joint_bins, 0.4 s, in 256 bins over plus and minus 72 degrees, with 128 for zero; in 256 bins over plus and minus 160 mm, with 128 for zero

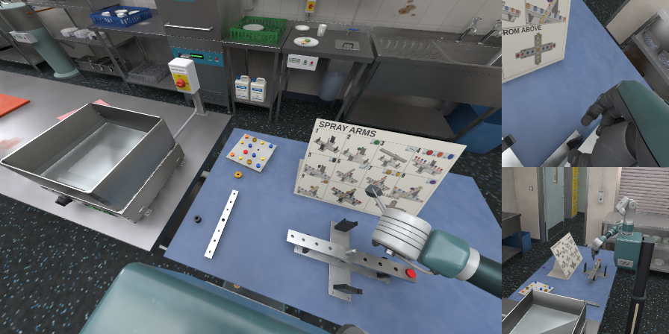R joints 75 78 -103 140 -141 102 -46, 344 -318 123, 0 -2 -100, 39 -92 2, 19, tips 15 23 124, 15 71 125, 7 43 74, -10 39 65, -21 39 58. Torso joints 793. Base. Head 18 54. Camera 122 17 646, 56 18 -81, 30 -95 0

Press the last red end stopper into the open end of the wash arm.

129 100 132 124 130 134 124 53 128 128 128 128 128 128 128 128 128 128 129 128 128 128 129 128 128 128 128 128 128
